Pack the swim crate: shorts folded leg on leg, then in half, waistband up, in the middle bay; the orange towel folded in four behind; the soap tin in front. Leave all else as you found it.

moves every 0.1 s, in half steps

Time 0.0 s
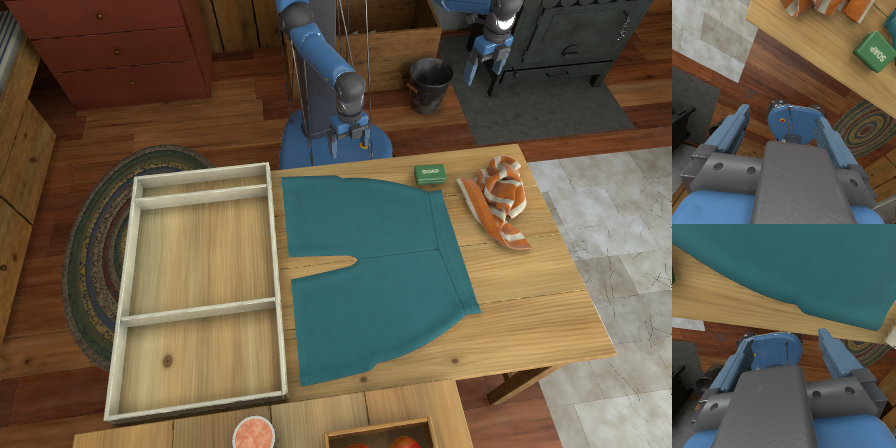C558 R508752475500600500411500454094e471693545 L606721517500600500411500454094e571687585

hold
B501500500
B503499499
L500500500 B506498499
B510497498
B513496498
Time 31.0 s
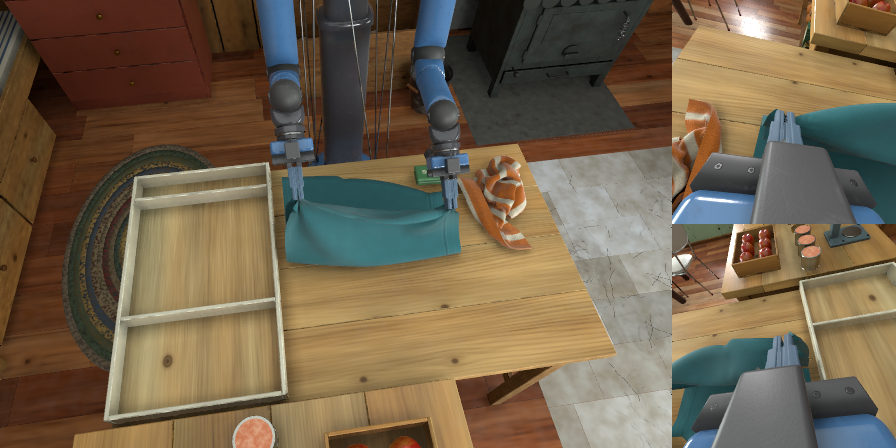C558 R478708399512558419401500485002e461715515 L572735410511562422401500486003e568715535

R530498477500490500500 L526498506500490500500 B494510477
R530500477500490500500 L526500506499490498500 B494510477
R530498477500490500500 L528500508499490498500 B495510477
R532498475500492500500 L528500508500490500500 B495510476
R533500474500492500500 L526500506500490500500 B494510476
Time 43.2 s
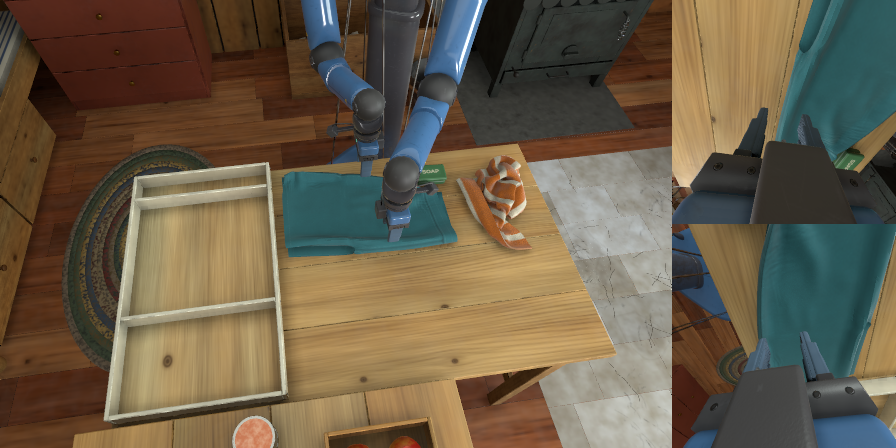C558 R519745451500600500515500401044e493708524 L534745399500600500485500599045e564696473

R501498502 L498498501
hold
hold
hold
L502500499
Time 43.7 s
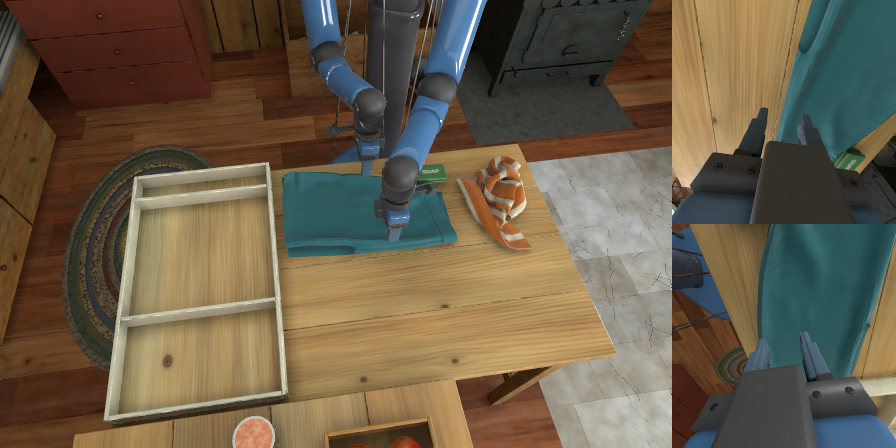C558 R519745452500600500515500401044e493708524 L534745400500600500485500599045e563696473

L502502499
hold
hold
hold
R508522512499500498503 L500520506501500502500
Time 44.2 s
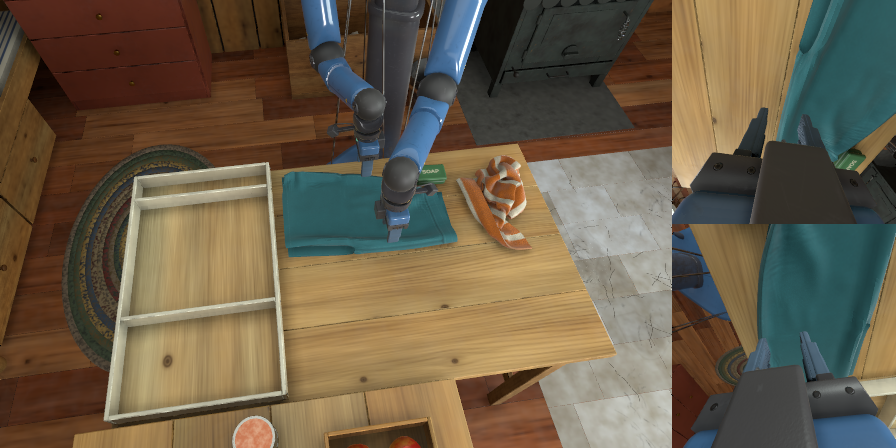C558 R519745451500600500515500401044e493708524 L534745399500600500485500599045e564696473

R515544524499500498504 L499542511504500502503
R517550525497500500500 L500548516
R517546525 L499544514503500500504
R514544525496500498500 L499542514504500502500
R513542521496500498504 L499540511504500502506
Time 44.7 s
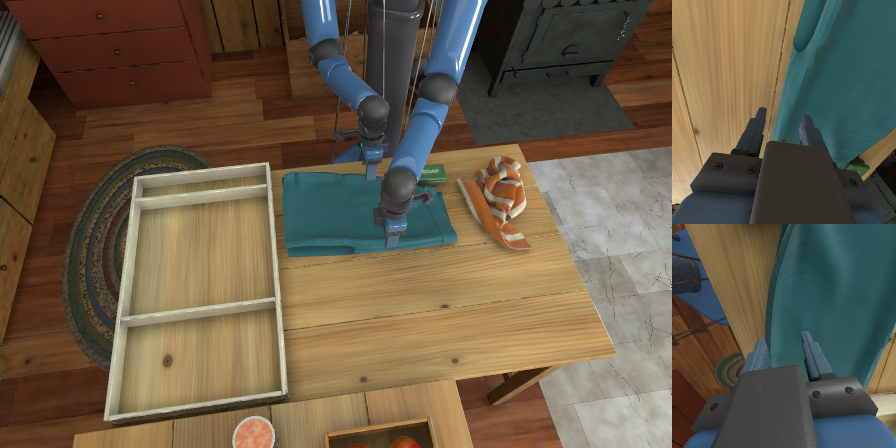C558 R523757458501600497515497401048e491711532 L534757403499600503485497599049e564697475

R512538516497500500500 L499538508503500500500
R509534513497500500500 L500534506503500500500
R506530510496500498500 L500530506503500500500
R502526506496500498500 L501526504503500500500
R501524504 L500522503
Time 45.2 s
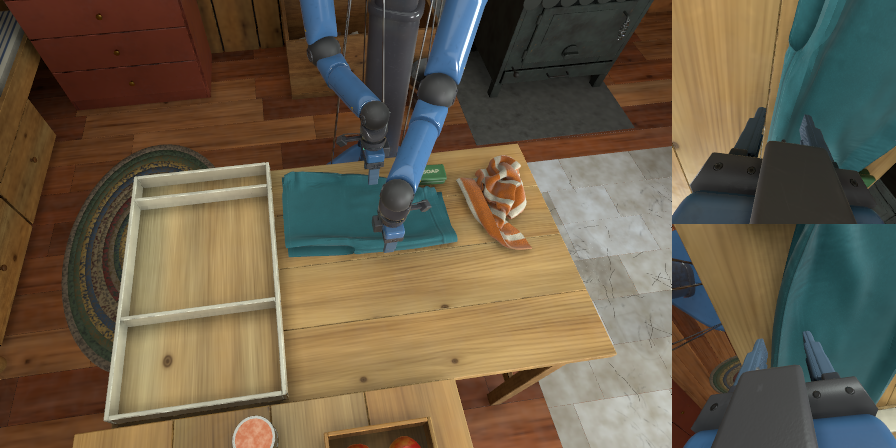C558 R525767461501600494515494401052e490713537 L534767405499600507485493599051e564697474

R500522503 L500520500
R500520500 L500520500
R500520500 L500518500
R500518500 L500516500
R500514500 L500516500
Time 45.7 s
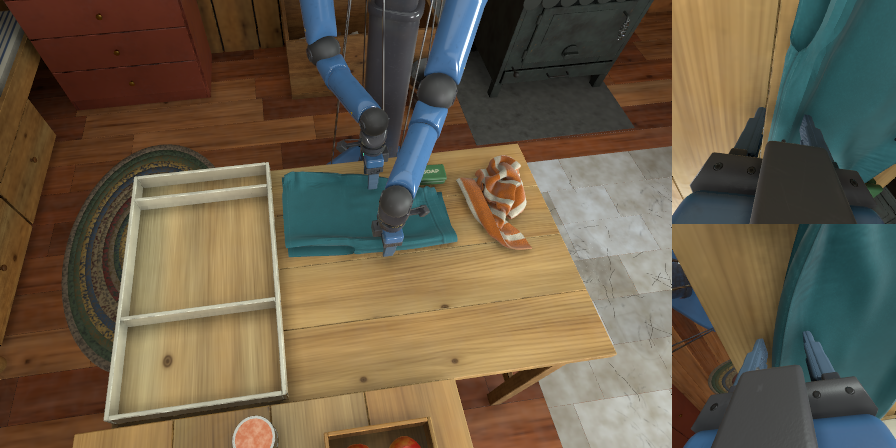C558 R525772462501600494515494401052e490713537 L534772405499600507485493599051e564696473

R500512500 L500514500
R500512500 L500512500
R500510500 L500508500
R500506500 L500506500
hold
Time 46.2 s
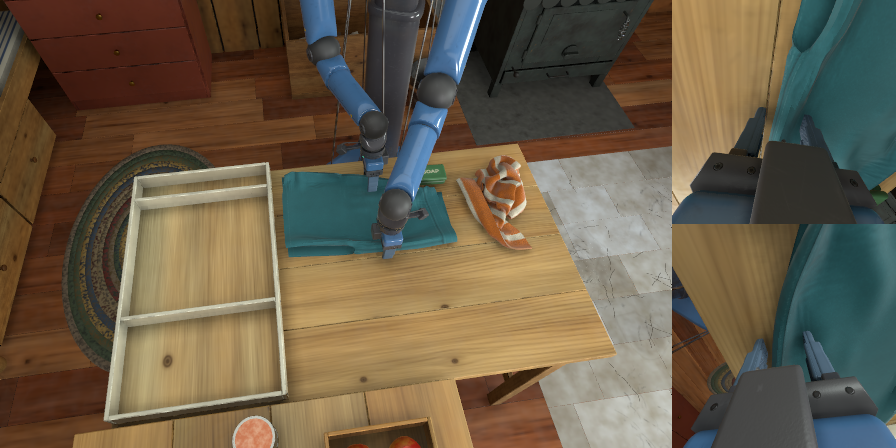C558 R525775461501600494515494401052e490713537 L534775404499600507485493599051e563695472

hold
R500504500500500500496 L500502500500500500496
hold
R500504500501500502491 L498502501500500500491
R500504497 L500502503
R502504496500500500487 L500502503501500502495
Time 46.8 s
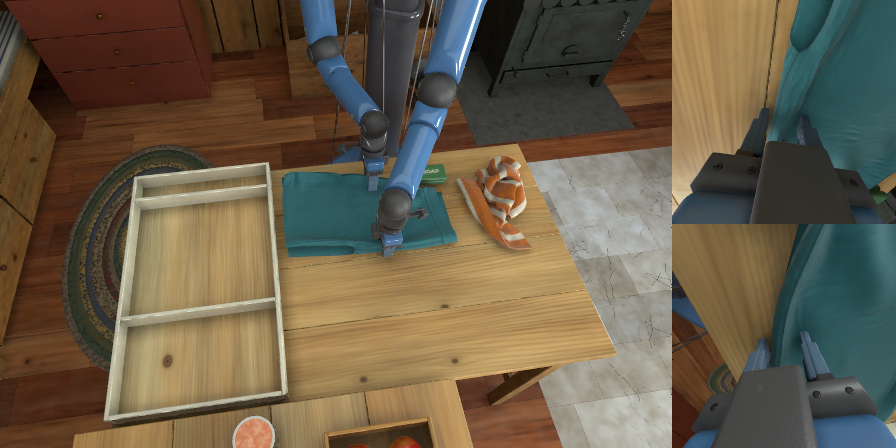C558 R525775461501600493515493401044e490712537 L534775405499600507485493599042e563695472

R500504497 L500502503503500500500
R499504498500500500493 L500502503502500499494
R500504497499500498500 L500502506
R500506497500500500495 L500502506501500502495
R499506496500500500500 L500502506
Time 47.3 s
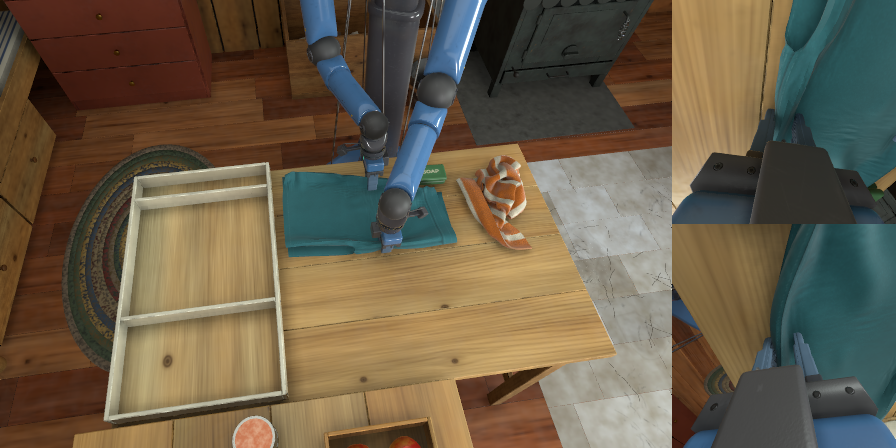C558 R526775459502600491514491401027e490712536 L533775406498600509486491599027e563695472

R500506497500500500494 L500502506503500500494
R499506496497500500500 L500502506
R500506497497500500495 L498502504503500500495
R500506497 L500502506506500500500
R500506497499500498494 L500504506506500500495
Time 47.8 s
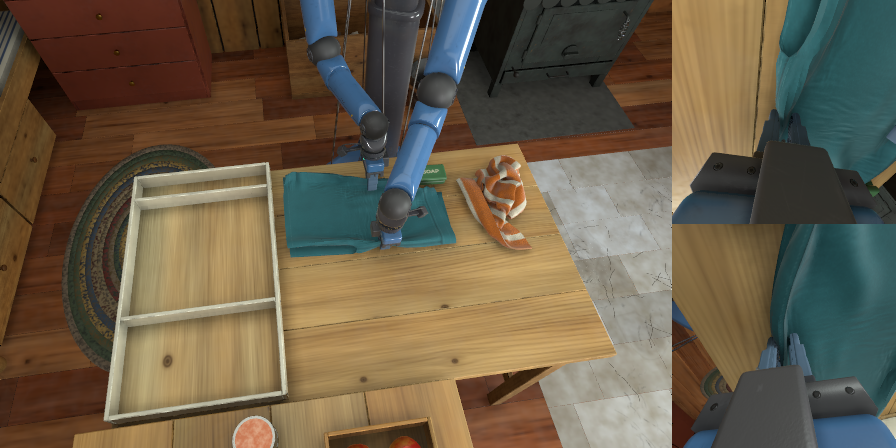C558 R526775458502599489514488402018e490712536 L533775408498599512486488598017e563695472

R500506494497500500500 L500504506
R500506494497500500493 L500502506503500500494
R500506494499500498493 L500502506503500500494
R500506494500500500495 L499506508
R500506494501500502495 L499506508
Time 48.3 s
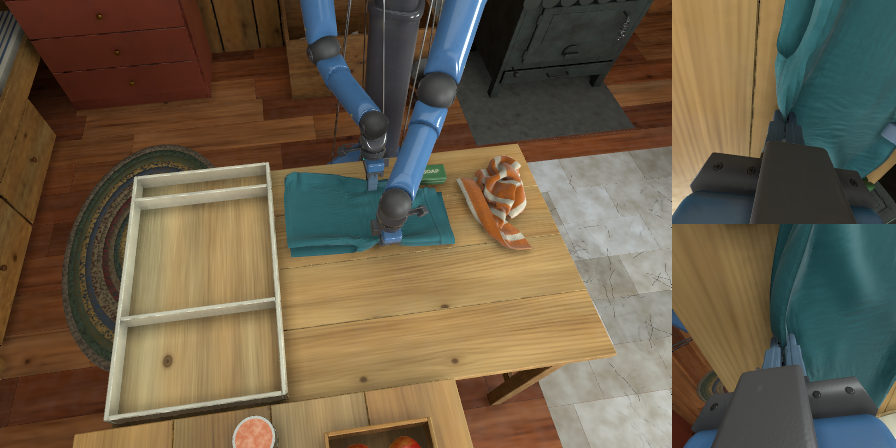C558 R526775457502599486514486402009e490712537 L533774409498599514486486598006e563695472

R500506494503500500495
R499506496502500499495 L500506506
R500506497500500500495
hold
hold
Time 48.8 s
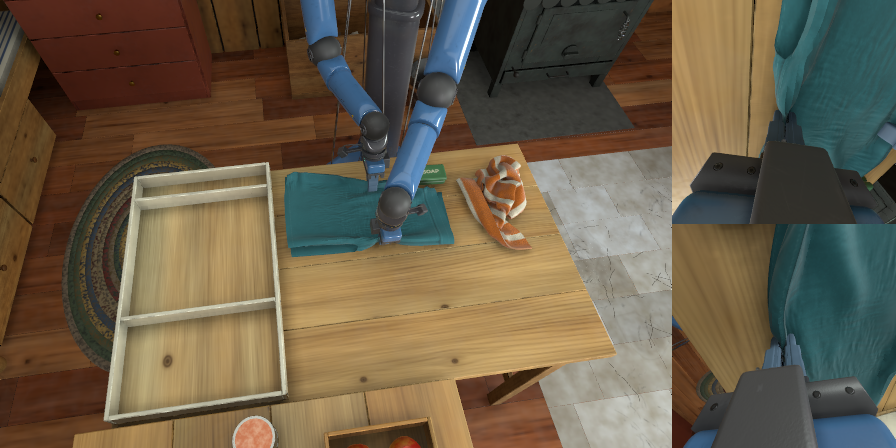C558 R526775456502599486514485402009e490712536 L533775410498599514486486598006e563696473

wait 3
R500504500 L500504500
R500494500e499488498 L500494500e500488500
R498480501e499470498 L501478502e501472502
R498464501e499460498 L500462500e501462502
R498450501e500458500 L500448500e501462504
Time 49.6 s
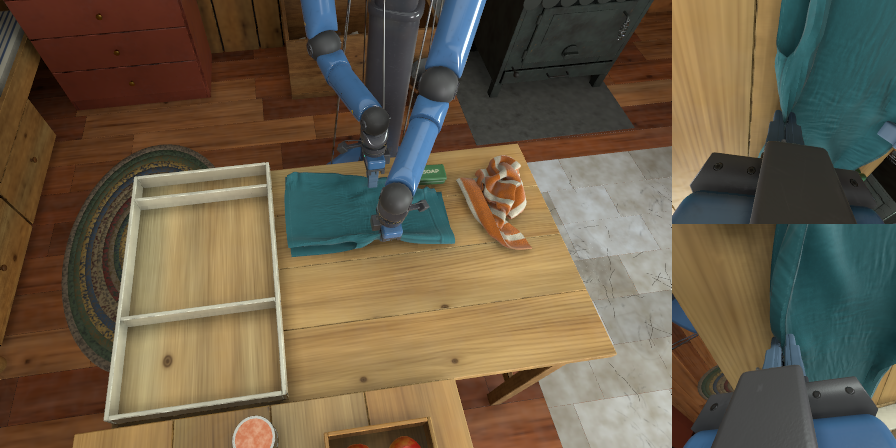C558 R526768456502599486514486402008e490707536 L533768410498599514486486598005e563691473

R501450502e500458500 L500448500e501462502
R501458502e502460499 L500458500e500460500
R500460500e500460500 L500462500e500460500
R500462500e500460500 L500460500e500460500
R500460500e500460500 L500458500e500460500
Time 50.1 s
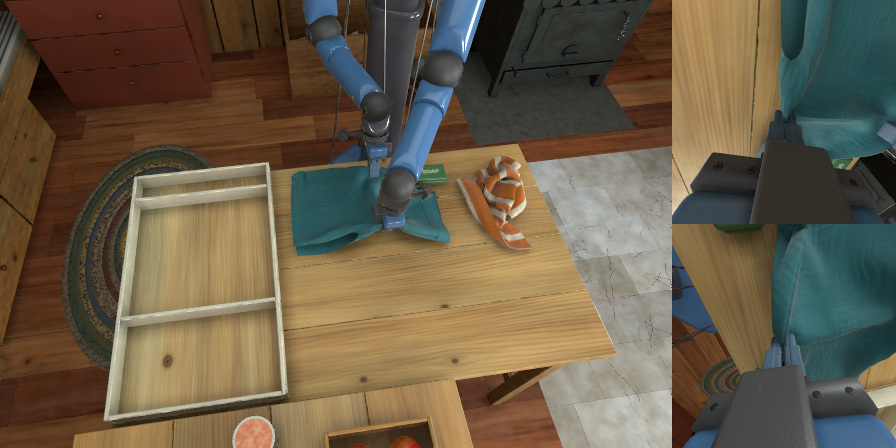C558 R526756456502599486514486402008e490696536 L533756410498599514486486598005e564680474

R500462500e500460500 L500462500e500460500
R500472500e500460497 L500472500e499458496
R501486502e502474499 Le499472496
hold
R500500500
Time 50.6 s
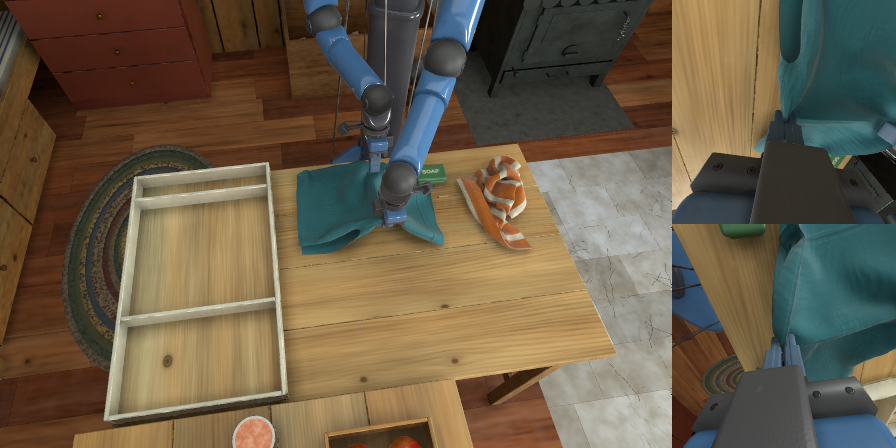C558 R526752456502599486514486402008e490688536 L533752410498599514486486598005e563672473

hold
hold
hold
hold
hold
R501478502499500498500 L501478502496500501500
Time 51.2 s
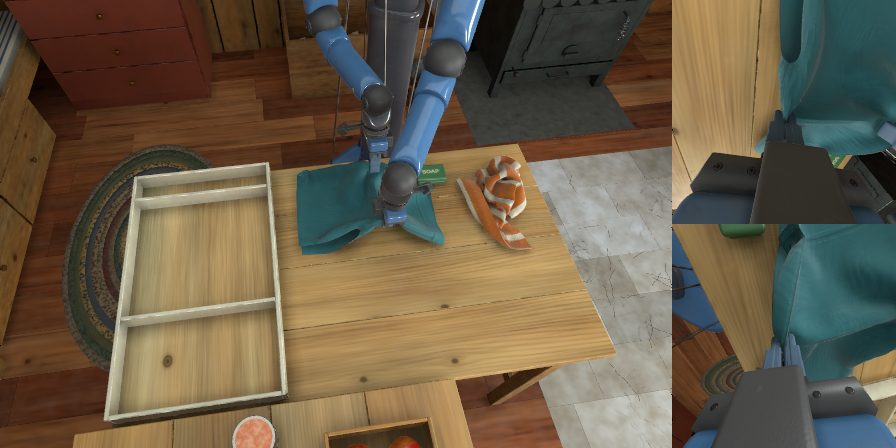C558 R526752456502599486514486402008e490688536 L533752410498599514486486598005e563672473

R503458500496500498500 L501458502493500501500
R501454502494500500500 L503452503492500499500
R503454503 L503454503490500501500
R504454502496500501500 L504456502491500502500
R503456500494500500500 L503458500493500501500
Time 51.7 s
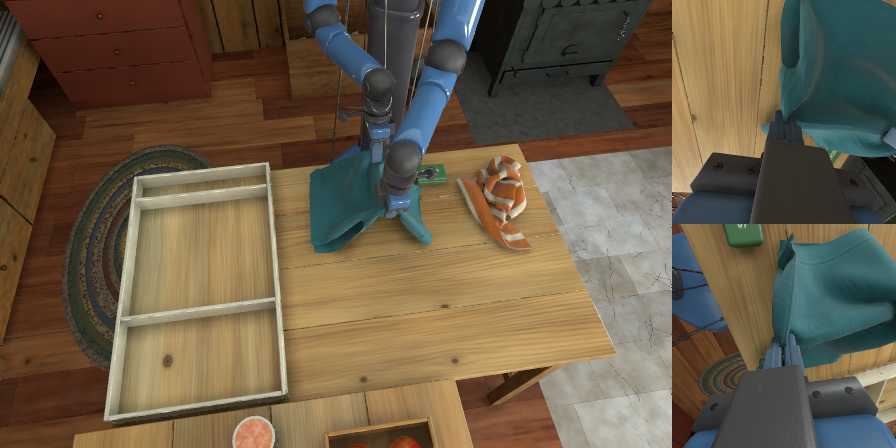C558 R527740456503598482514482403008e490689538 L534739410497600506486494599005e566677481

R503458500496500498500 L503458500493500501500
R504458499496498498500 L503458500493500501500
R503458500494498500500 L503458500490500501500
R503460500494500500500 L504460502490500501500
R504460502494502500500 L503460503493500501500
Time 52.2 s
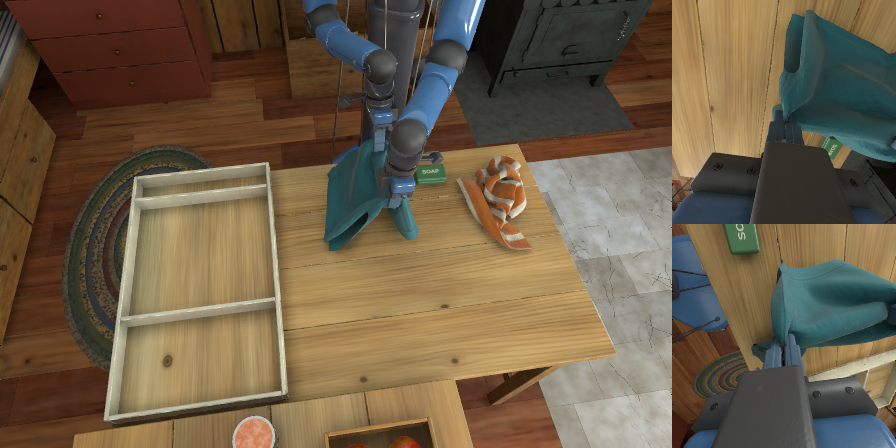C558 R527728456504597477515477404008e490689538 L534728410496600497486502599005e568680485

R504460502494500500500 L503460500493500501500
R503462500494500500500 L503462500493500501500
R503462500494500500500 L503464500493500501500
R504462499494500500500 L503464500493500501500
R504464502494500500500 L504464502493500501500
